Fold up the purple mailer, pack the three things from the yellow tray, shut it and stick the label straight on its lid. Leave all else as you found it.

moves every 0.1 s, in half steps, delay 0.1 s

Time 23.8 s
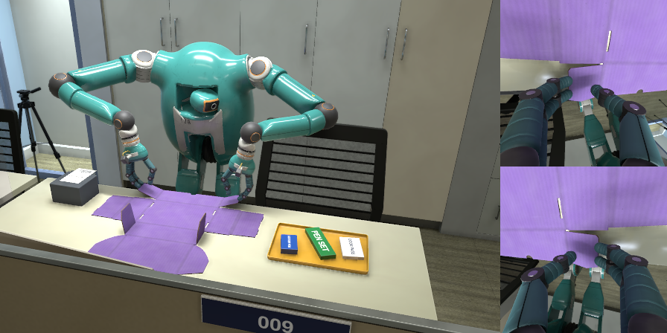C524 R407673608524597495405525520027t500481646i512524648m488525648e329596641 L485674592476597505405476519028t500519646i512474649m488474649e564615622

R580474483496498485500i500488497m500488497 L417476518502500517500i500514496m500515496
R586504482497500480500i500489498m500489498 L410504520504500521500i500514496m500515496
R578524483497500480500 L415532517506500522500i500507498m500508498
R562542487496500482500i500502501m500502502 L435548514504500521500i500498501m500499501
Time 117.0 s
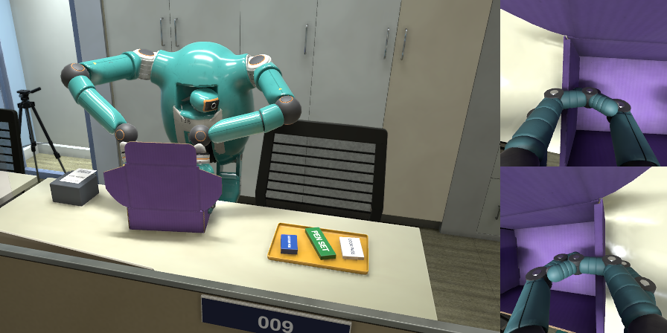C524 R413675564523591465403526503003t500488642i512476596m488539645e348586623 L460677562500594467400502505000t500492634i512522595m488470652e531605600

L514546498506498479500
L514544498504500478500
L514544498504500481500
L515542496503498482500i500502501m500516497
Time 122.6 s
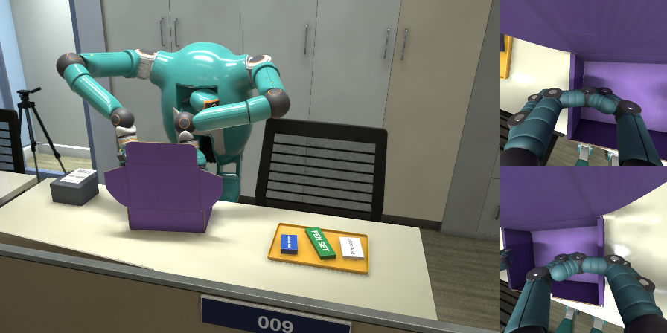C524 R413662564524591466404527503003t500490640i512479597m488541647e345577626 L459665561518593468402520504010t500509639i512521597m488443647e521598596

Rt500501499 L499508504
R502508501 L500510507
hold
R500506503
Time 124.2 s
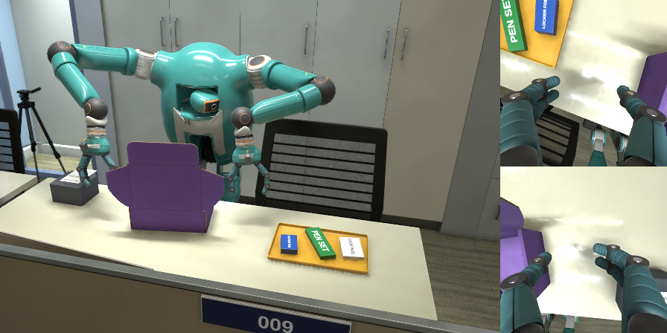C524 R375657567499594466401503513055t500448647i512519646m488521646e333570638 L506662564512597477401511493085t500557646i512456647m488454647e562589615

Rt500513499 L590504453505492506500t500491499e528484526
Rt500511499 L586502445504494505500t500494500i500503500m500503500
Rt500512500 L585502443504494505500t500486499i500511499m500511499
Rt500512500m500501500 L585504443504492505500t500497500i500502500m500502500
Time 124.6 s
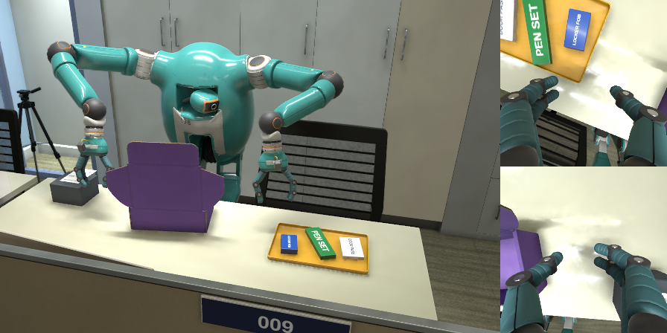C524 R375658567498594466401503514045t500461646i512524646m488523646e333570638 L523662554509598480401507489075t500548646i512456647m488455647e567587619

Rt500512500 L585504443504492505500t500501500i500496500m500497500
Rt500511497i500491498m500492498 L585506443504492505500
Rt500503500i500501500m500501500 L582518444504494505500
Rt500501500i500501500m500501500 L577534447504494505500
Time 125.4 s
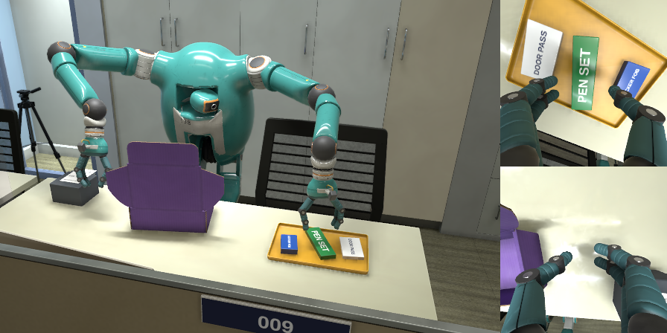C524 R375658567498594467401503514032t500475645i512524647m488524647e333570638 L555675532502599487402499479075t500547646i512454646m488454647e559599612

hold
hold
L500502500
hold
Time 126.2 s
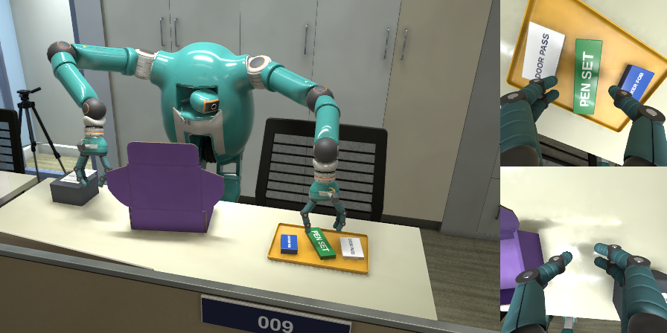C524 R375657566498594466401503514032t500475645i512524647m488524647e333570638 L555675532502599487402500479075t500547646i512454646m488454647e559598612

hold
hold
L494526501t500495500i500505500m500505500
L492548501
L494552501i500505500m500505500
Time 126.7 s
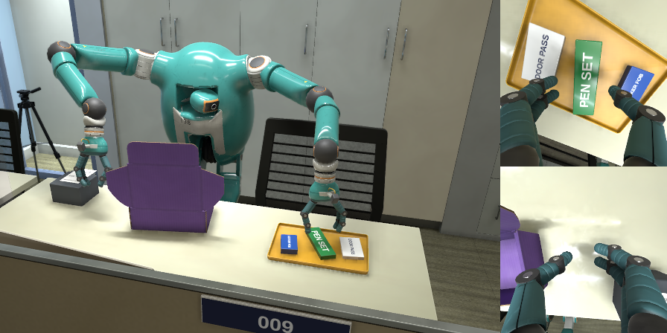C524 R375657566498594466401503514032t500475645i512524647m488524647e333570638 L555676532502599487402499478074t500546646i512455646m488455647e558599612

L498540499t500495500i500505500m500505500
L500526500t500495500i500505500m500505500
L500514500i500505500m500505500
L500506500t500495500i500505500m500505500
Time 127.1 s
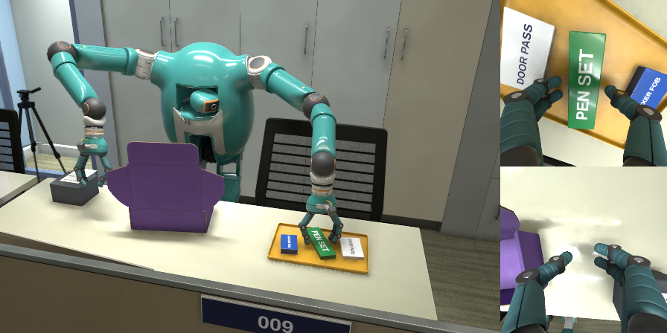C524 R375657566498594467401503514032t500475645i512524647m488524647e333570638 L554685532502599487402499479062t500540646i512461646m488461647e555604611

Lt500495500i500505500m500505500
Lt500495500i500505500m500505500
Lt500495500i500505500m500505500
Lt500495500i500505500m500505500
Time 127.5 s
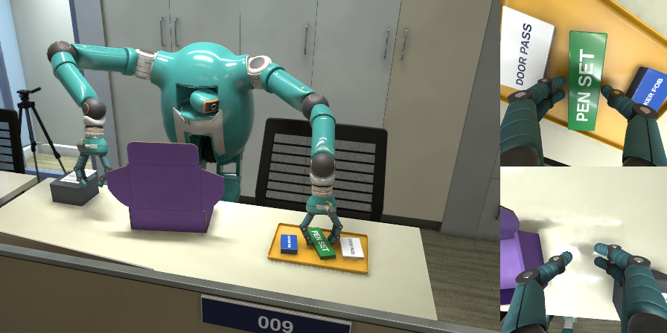C524 R375657566498594466401503514032t500475645i512524647m488524647e333570638 L554686532503599487402500478052t500534646i512466647m488464646e555605611

Lt500495500i500505500m500505500
Lt500498500i500505500m500505500
Lt500500499i500499500m500505500
Lm500505500
Lm500505500
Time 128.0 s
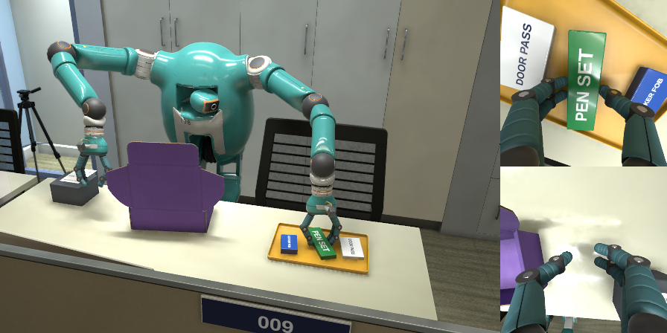C524 R375657566498594467401503514032t500475645i512524647m488524647e333570638 L554686532503599487402500479045t500531646i512470647m488468646e555605611

Lt500498500i500502500m500501500
Lt500493499i500506499m500504499
Lt500488497i500510498m500508498
Lt500486497i500511498m500510498
Lm500511498
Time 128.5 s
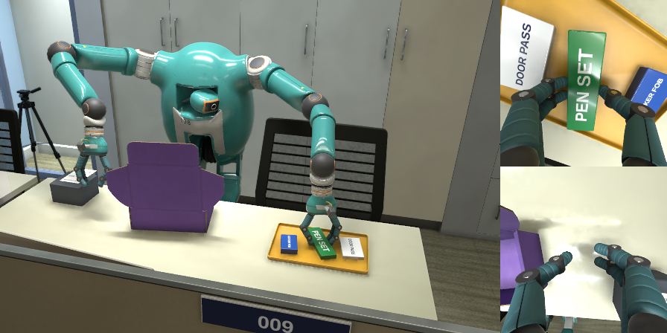C524 R375657566498594466401503514032t500475645i512524647m488524647e333570638 L554686532503599487402500479042t500529645i512470647m488470646e555605611

Li500511498
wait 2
L500486500
L500468500
L502444501
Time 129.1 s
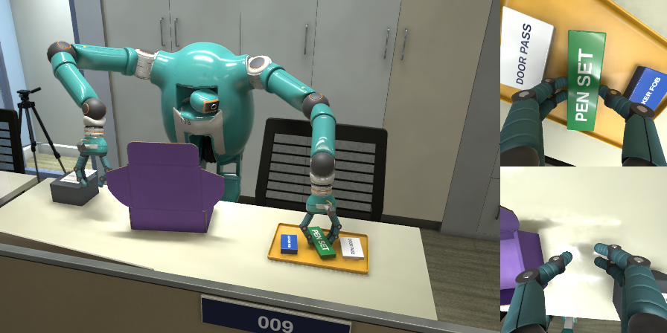C524 R375657566498594467401503514032t500475645i512524647m488524647e333570638 L554683532503599487402500478042t500529645i512470647m488470646e556603611

L499434502
L500454500
L500484500
hold
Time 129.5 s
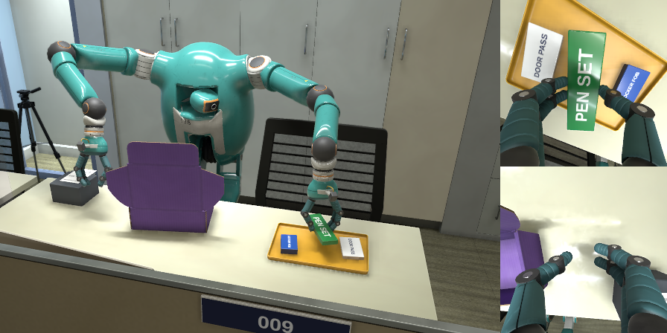C524 R375657566498594466401503514032t500475645i512524647m488524647e333570638 L554674532503599487402500479042t500529645i512470647m488470646e559598612

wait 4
L500500500
hold
hold
L464490525500486500500
L426482552500472500500
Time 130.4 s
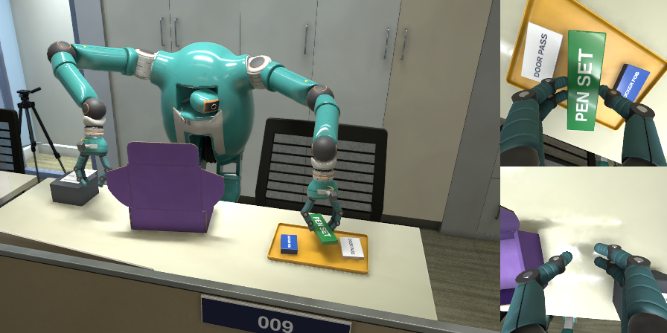C524 R375657566498594467401503514032t500475645i512524647m488524647e333570638 L553673532503599487403500477042t500529645i512470647m488470646e560597614

L412478564500468500500
L412478564500466500500
L412480564502466501500e508474509
L412480561502466501500
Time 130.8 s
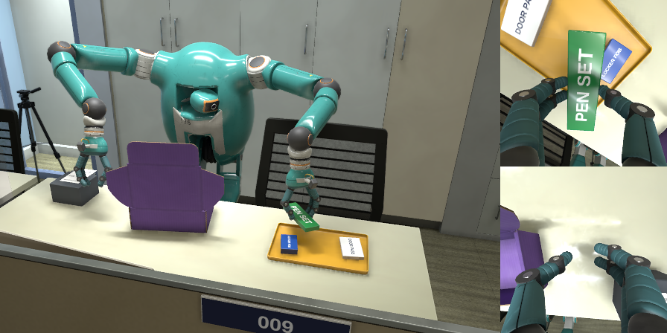C524 R375657566498594466401503514032t500475645i512524647m488524647e333570638 L537669544506599487410500457042t500529645i512470647m488470646e565592617

L412478561502464501500
L411482563502464501500
L408480556499466502500
L405482551500466500500
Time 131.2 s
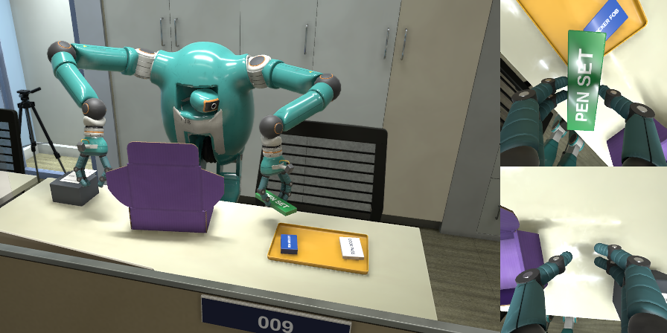C524 R375657566498594467401503514032t500475645i512524647m488524647e333570638 L515664560509599489425500433042t500529645i512470647m488470646e563589615

L401486539502466501500
L395490527502466501500
L390494513502466501500e423512450
L390498503500464500500
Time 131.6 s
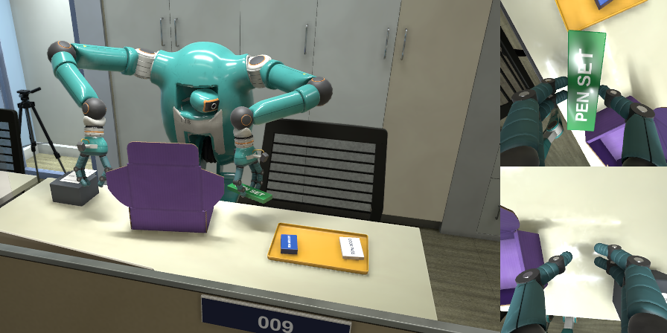C524 R375657566498594467401503514032t500475645i512524647m488524647e333570638 L493661567511599492444500417042t500529645i512470647m488470646e550592606

L390500500500466500500
L390500500499466502500
L391498499499466502500
L391498499499466502500
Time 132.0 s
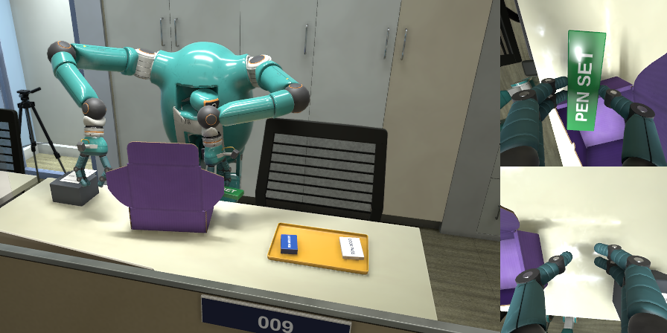C524 R375657566498594467401503514032t500475645i512524647m488524647e333570638 L473661567512599495465500407042t500529645i512470647m488470646e534594599

L390498500500466500500
L393504500500468500500
L405528497499476502500
L424558495499486502500
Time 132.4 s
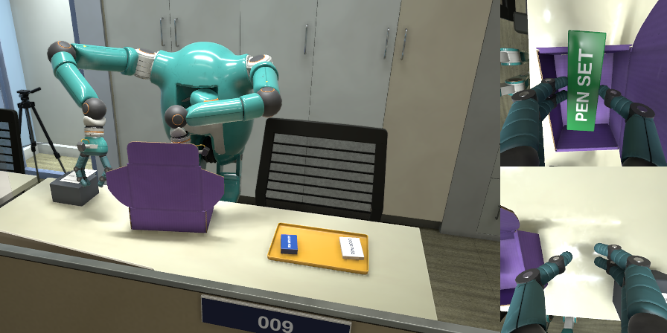C524 R375657566498594467401503514032t500475645i512524647m488524647e333570638 L449661567514599499489500401042t500529645i512470647m488470646e511597595

L458584493
L486596492
L499582494
L501554498
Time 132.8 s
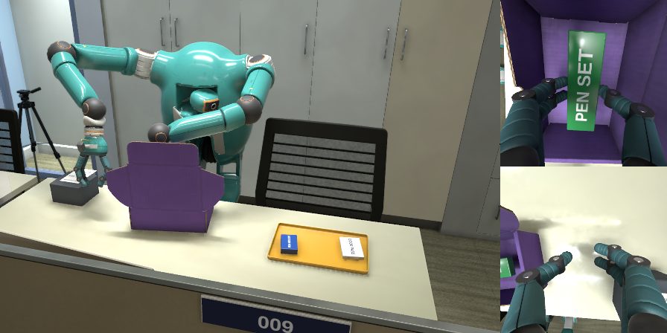C524 R375657566498594467401503514032t500475645i512524647m488524647e333570638 L438680566513599500496500400042t500530645i512470647m488470646e497608598

L501532498
L500520500
L500510500
L500506500500498500500
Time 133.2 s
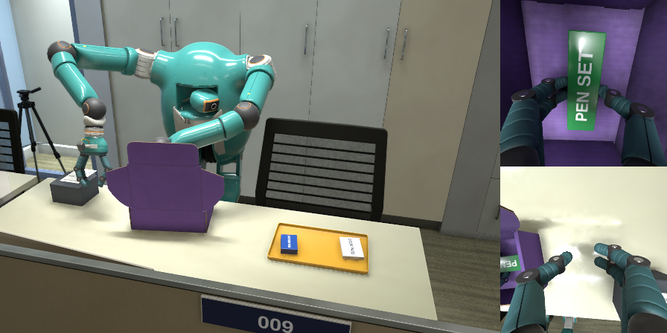C524 R375657566498594466401503514032t500475645i512524647m488524647e333570638 L438686566513599499495500400042t500530645i512470647m488470646e496610599

hold
hold
Lt500490497i500508498m500507499
Lt500497499i500503499m500502500
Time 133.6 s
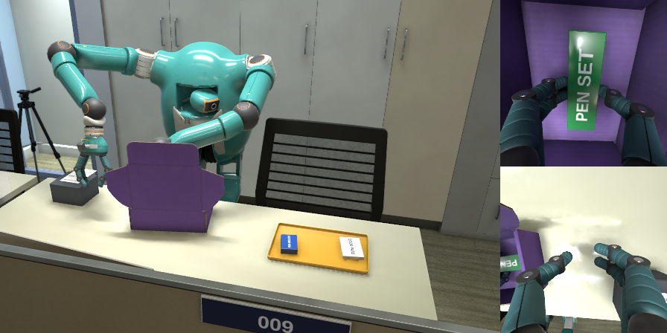C524 R375657566498594467401503514032t500475645i512524647m488524647e333570638 L438686566513599500496500400043t500531645i512471646m488471646e496610599

Lt500501500i500499500m500499500
Lt500502500i500497500m500497500
Lt500503500i500496500m500496500
Lt500503500i500495500m500495501
Lt500512500i500488500m500485501
Lt500518500i500482500m500474501
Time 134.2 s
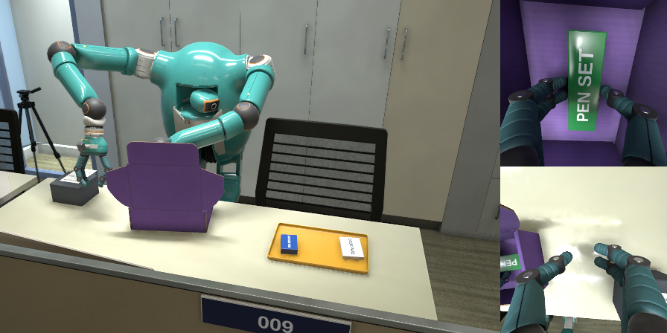C524 R375657566498594467401503514032t500475645i512524647m488524647e333570638 L438686566513599499496500400050t500534645i512466646m488469645e496610599

Lm500470500
Lm500471500
Lm500477499
Lt500503499
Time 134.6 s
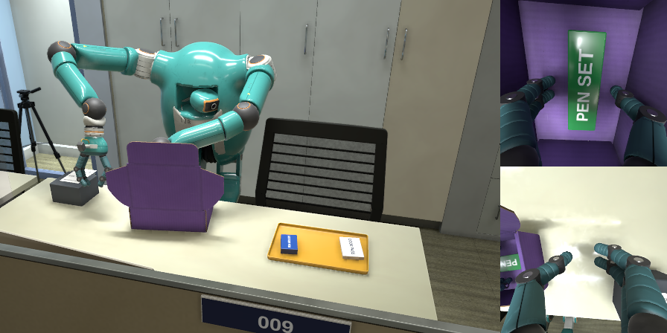C524 R375657566498594466401503514032t500475645i512524647m488524647e333570638 L438686566513599500496500400088t500550646i512450646m488440646e496610599

L502498501t500503500
L502472501t500502500m500499500
L500438500t500501500m500509501
L501410506t500497500i500502500m500505502
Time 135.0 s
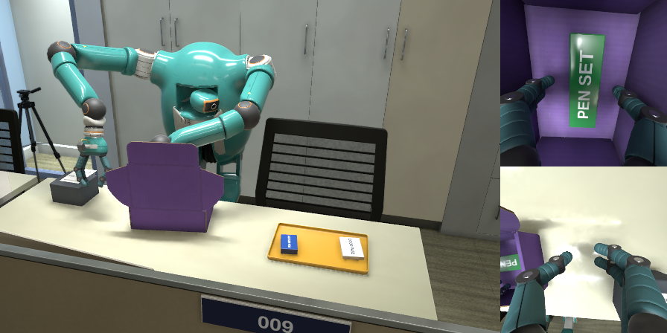C524 R375657566498594466401503514032t500475645i512524647m488524647e333570638 L438680566513599499496500400093t500553645i512450646m488435645e497607598

L510402513500502500500t500492500i500506500m500508502
L540418513500508497500t500499500i500500501m500507501
L574444508498516496500i500498500m500509500
L598470503498524496500i500499500m500501500
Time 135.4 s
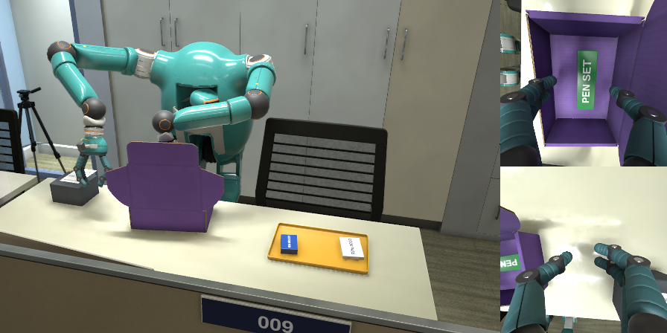C524 R375657566498594466401503514032t500475645i512524647m488524647e333570638 L447662568514599497490498401085t500550645i512451647m488445647e509597595

L607490500498530496500t500495501i500506500m500503501
L610502500496534495500t500502500i500499500m500501500
L608502498496534495500t500496500i500503500m500506500
L608500498496532495500t500503500i500496500m500503500
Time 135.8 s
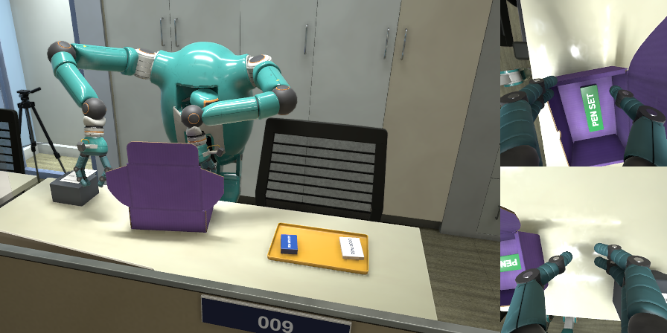C524 R375657566498594466401503514032t500475645i512524647m488524647e333570638 L470661568515598490466496406082t500549646i512452647m488448647e532594598

L610502500496532495500t500502500m500502500
L610502500496532495500
L610500497496532495500
L608500488495532494500e583472552
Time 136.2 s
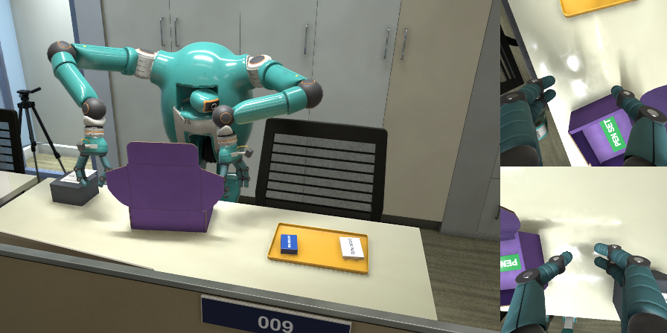C524 R375657566498594466401503514032t500475645i512524647m488524647e333570638 L494661567515597483444494417084t500551646i512450647m488449647e553590608

L606500479496532495500e572470554
L602502466496532495500e562476551
L601502455495534496500
L597504450496534495500
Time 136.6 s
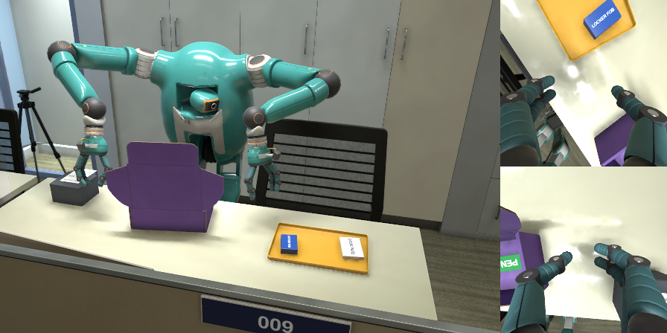C524 R375658566498594467401503514032t500475645i512524647m488524647e333570638 L517662560513596476425494434084t500551646i512450647m488449647e566585619

L595498446494532495500
L595502446494532495500
L597502447496534495500
L595502446496534495500
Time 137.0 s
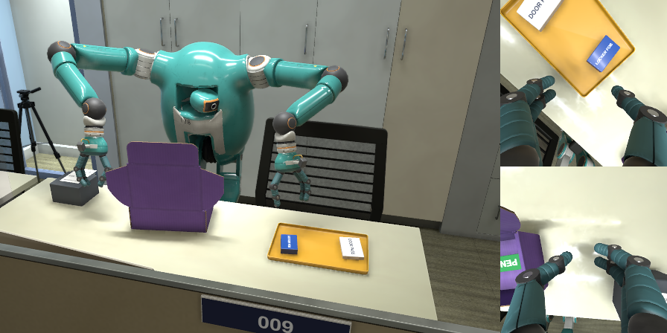C524 R375657566498594466401503514032t500475645i512524647m488524647e333570638 L535662550510595470413494451084t500551646i512450647m488449647e571584624

L595502446494534495500
L595502446494534495500
L595502446494534495500
L592514446495534494500
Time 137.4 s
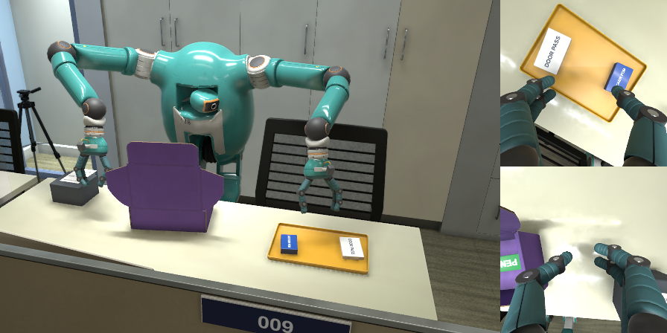C524 R375657566498594466401503514032t500475645i512524647m488524647e333570638 L556662538505593465403495474084t500551646i512450647m488449647e574585627

L588528449495534494500
L579552454495534494500
L566564462494530495500
L540546480495520496500
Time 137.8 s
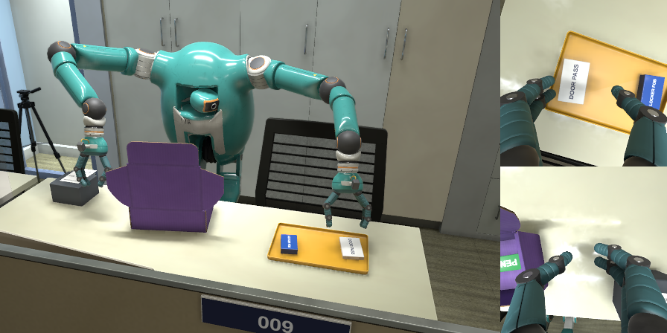C524 R375657566498594467401503514032t500475645i512524647m488524647e333570638 L574671528499592461400498499084t500551646i512450647m488449647e570593623

L515518494
L501500498
hold
L499502502503500500500
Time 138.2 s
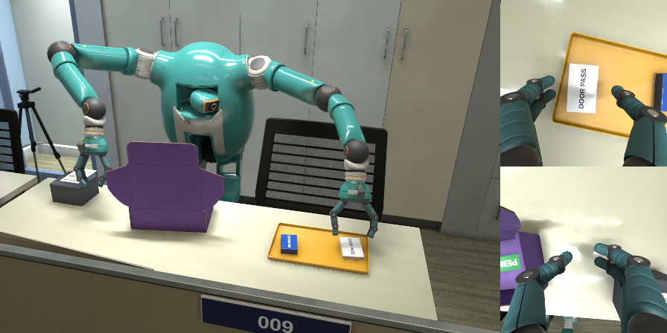C524 R375657566498594466401503514032t500475645i512524647m488524647e333570638 L577675526497591460400499505084t500551646i512450647m488449647e567599620

L498512506511500496500
L494524508520502493500
L492528511524504491500
L492530511524504491500
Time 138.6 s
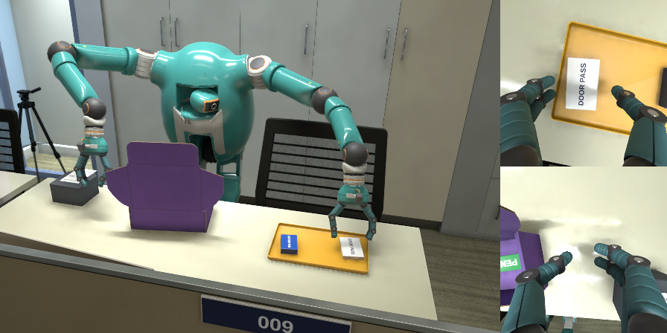C524 R375657566498594467401503514032t500475645i512524647m488524647e333570638 L576678527500595469400502506084t500551646i512450647m488449647e564600617

L496532509
L498534503506500499500
L503524502
hold
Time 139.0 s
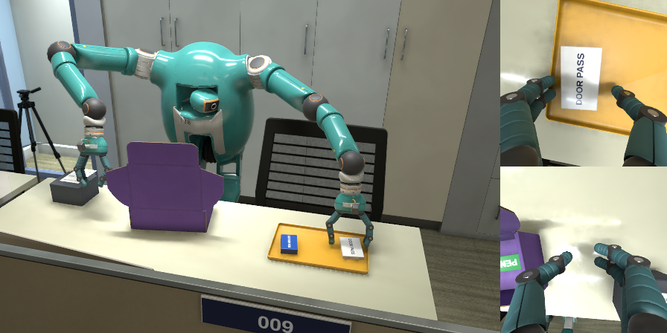C524 R375657566498594467401503514032t500475645i512524647m488524647e333570638 L575685529502598478400504508084t500551646i512450647m488449647e555606611

hold
hold
L495502496t500496500i500504500m500503500
L490502493t500495500m500504500
L490504490i500505500
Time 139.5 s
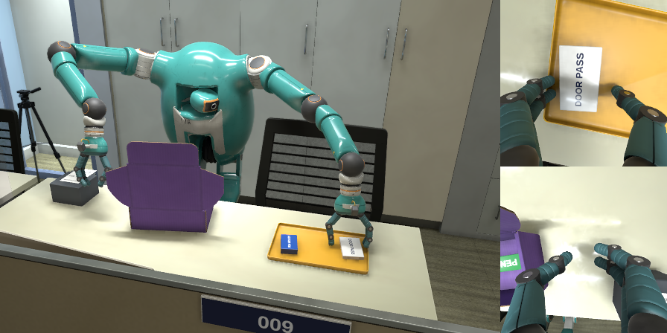C524 R375657566498594466401503514032t500475645i512524647m488524647e333570638 L575685529503598478400504508084t500551646i512450647m488450647e554606611

L494504491i500505500m500504500
L495504494i500505500m500504500
Lt500499500i500505500m500504500
Lt500498500i500505500m500504500
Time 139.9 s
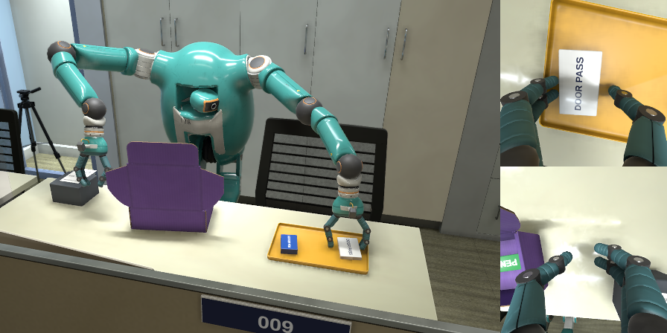C524 R375657566498594466401503514032t500475645i512524647m488524647e333570638 L574686527502598478400504508074t500546646i512456647m488455647e550608608

Lt500497500i500505500m500504500
Lt500496500i500505500m500505500
Lt500495500i500505500m500505500
L501500498t500495500i500505500m500505500
